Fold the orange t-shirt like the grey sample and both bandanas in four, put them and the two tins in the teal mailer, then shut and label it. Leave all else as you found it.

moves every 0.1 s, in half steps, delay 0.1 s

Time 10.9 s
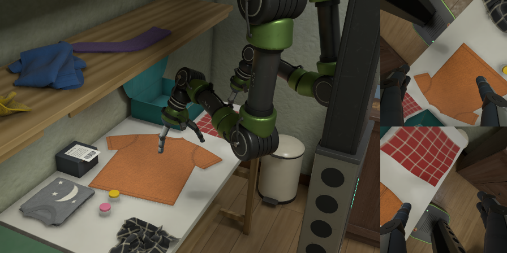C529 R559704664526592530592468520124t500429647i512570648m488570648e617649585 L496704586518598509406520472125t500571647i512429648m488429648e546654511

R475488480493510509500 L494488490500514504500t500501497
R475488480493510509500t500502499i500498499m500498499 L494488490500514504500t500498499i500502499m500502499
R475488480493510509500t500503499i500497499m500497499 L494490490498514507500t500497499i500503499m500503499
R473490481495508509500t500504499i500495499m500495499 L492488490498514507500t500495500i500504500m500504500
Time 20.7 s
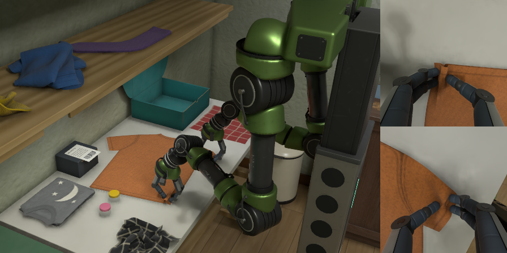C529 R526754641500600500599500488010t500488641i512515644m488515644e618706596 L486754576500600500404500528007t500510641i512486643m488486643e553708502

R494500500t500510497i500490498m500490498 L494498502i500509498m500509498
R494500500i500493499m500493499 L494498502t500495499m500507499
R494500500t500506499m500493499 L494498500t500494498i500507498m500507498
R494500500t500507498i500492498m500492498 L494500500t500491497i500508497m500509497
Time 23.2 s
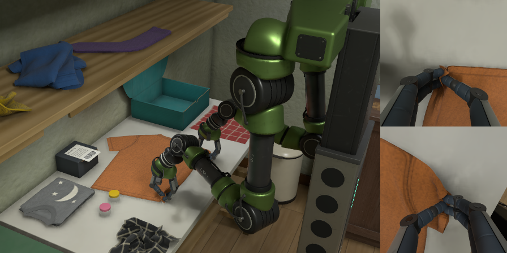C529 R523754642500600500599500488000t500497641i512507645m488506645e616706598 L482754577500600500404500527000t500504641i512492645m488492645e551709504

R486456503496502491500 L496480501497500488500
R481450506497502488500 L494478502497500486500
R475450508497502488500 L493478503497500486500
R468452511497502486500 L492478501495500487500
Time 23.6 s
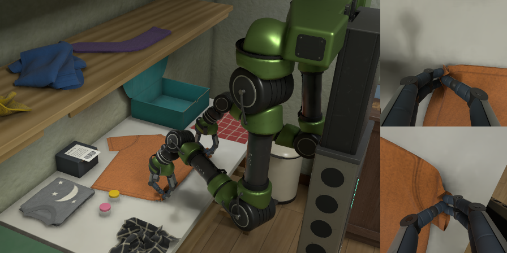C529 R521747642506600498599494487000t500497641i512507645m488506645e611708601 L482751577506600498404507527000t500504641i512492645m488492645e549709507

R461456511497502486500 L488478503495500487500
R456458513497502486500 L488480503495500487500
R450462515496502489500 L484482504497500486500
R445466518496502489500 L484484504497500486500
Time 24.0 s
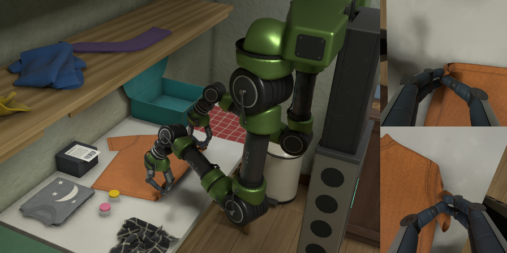C529 R514740644513599496598486486000t500497641i512507645m488506645e600709607 L480748578514599495405514527000t500504641i512492645m488492645e545709512

R440472517497502488500 L483486505497500486500
R440476517497500488500 L484490504496500489500
R458484513 L488492503497500493500
R477490507499500496500
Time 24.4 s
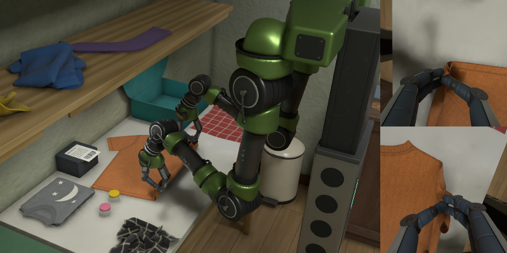C529 R506736647519598495597480485000t500497641i512507645m488506645e586708614 L477746578520598494406521527000t500504641i512492645m488492645e541709516

L500496500499500498500
hold
hold
hold
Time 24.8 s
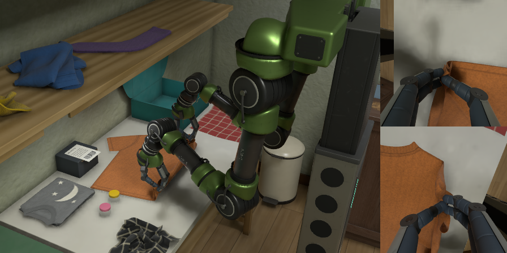C529 R503735648521598494597478485000t500497641i512507645m488506645e582708615 L477745579522597493406523527000t500504641i512492645m488492645e539708518

hold
hold
hold
R481496506499500496500 L496498500499500496500
R458494513499502492500 L488496503499500492500
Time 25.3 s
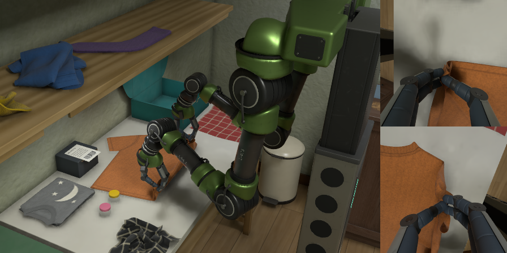C529 R503735648521598494597478485000t500497641i512507645m488506645e582708615 L477745579522597493407524527000t500504641i512492645m488492645e539708518

R438494518497502488500 L483496505497500488500
R431498521497502488500 L479498506497500486500
R431502521497502488500 L481498506495500487500
R435504520497502488500 L483498505495500487500
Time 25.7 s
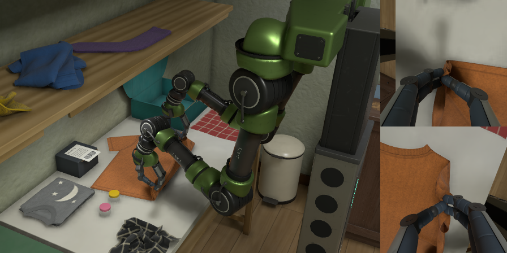C529 R493735651527596492595472485000t500497641i512507645m488506645e571705620 L474745579529595491408530526000t500504641i512492645m488492645e535708521

R438510518497502488500 L484500504497500486500
R440514517496502489500 L484502504497500488500
R445520518496502489500 L484506504497500488500
R448524516497502488500m500487494 L486508503495500487500
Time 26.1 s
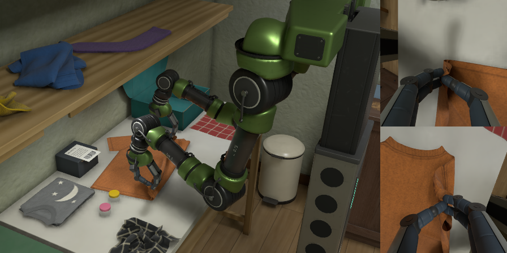C529 R483737654534593490592464484000t500497641i512507645m488506645e559700624 L471745580536593489411538525000t500504641i512492645m488492645e530706525

R454528514497502488500 L486510503495500487500
R459532512497500488500 L488510503497500486500
R467534509498500490500 L490510502497500488500
R475536508498502490500 L494512500497500488500
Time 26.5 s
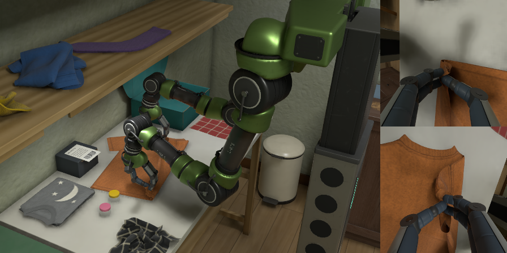C529 R475742656541590488589457485000t500497641i512507645m488506645e549694628 L469747581543589487414545525000t500504641i512492645m488492645e525705528

R481538506498502490500 L496512501496500489500
R488538503496502491500 L498514501496500489500
R494528500497500493500 L498510501496500491500
hold
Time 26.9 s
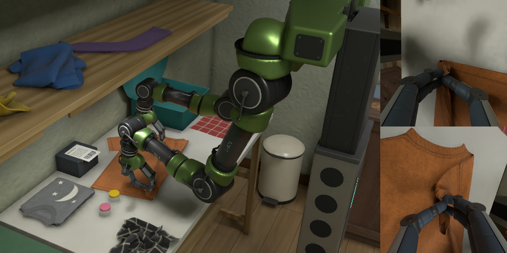C529 R472748657547587486586451485000t500497641i512507645m488506645e542689630 L468749581549586485417551523000t500504641i512492645m488492645e522704530

hold
hold
hold
hold
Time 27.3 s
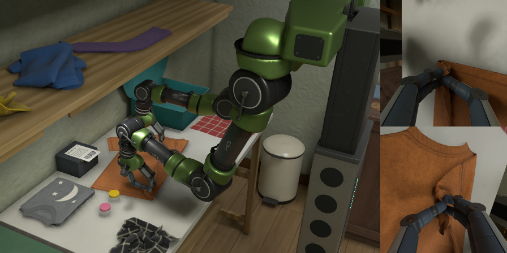C529 R471750657548587486585450485000t500497641i512507645m488506645e540687631 L468750581551585485418553523000t500504641i512492645m488492645e521703531

hold
Rt500512494i500488494m500489494 Lt500488494i500512495m500513494
Rt500504499i500494498m500495498 Lt500495498i500506498m500507497
R500496500t500490503i500506501m500506501 L500496500t500508503i500495501m500496500
Rt500485505i500510502m500511502 Lt500513504i500491502m500492501
R500496500t500483504i500511501m500512502 Lt500517504i500488501m500489501
R500496500t500487502i500511501m500511501 L499496498t500513502i500490501m500489501
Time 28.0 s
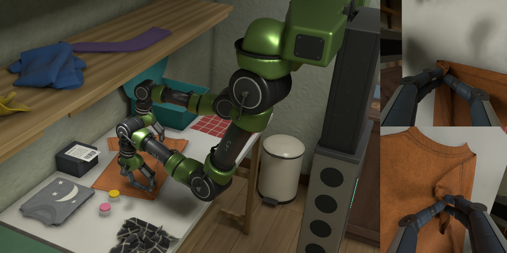C529 R471749657548587486586450485004t500490644i512511646m488510645e540687631 L468750581551585485418553523005t500510644i512489646m488489645e521703531

Rt500493500i500506500 Lt500507501m500494501
Lt500502500
hold
hold
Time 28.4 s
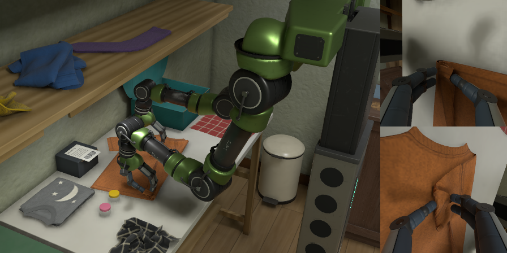C529 R471749657548587486586450485027t500477645i512521647m488521647e540687631 L467749581551585485418553523026t500522646i512479647m488479647e520703531

Rt500496500i500505500m500505500 Lt500504500i500495500m500495500
R502496499 L500498500
R500496500t500493500i500507500m500507500 L500496500t500507500i500494500m500493500
Rt500494500i500506500m500506500 Lt500506500i500494500m500494500
R500496500t500496500
